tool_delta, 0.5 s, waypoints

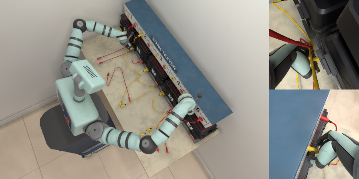R 355 1028 317, 19 75 64, 30 57 -76, 2, tips 13 27 90, 15 46 93, 6 38 52. L 6 1213 848, 65 70 -30, 44 -67 -60, 1, tips 11 -29 90, 15 -47 92, 5 -38 53. Base. Camera 1265, 2 93 38, 100 -2 0

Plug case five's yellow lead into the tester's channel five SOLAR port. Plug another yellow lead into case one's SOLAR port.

R498500495500499500507t500493501i499508500m500499502 L499499491500500501516t503510502i497487499m500501509 B500500500
